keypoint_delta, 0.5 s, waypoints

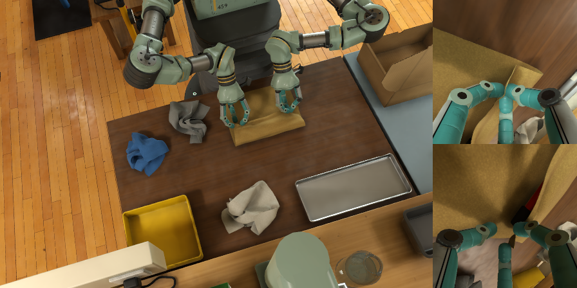R -13 1123 599, 16 82 -55, 22 -57 -79, 25, tips 0 -20 147, 18 11 147, -18 10 147. L 173 1128 644, 16 82 -55, 94 -29 -16, 0, tips 0 7 144, 8 -4 144, -7 -2 143. Base. Camera 1953, -7 91 42, 100 7 0

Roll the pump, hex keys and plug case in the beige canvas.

R498503508499502504501497497t500499500i501500499m499501500 L501504497t500495497i491505495m507502497 B500500500
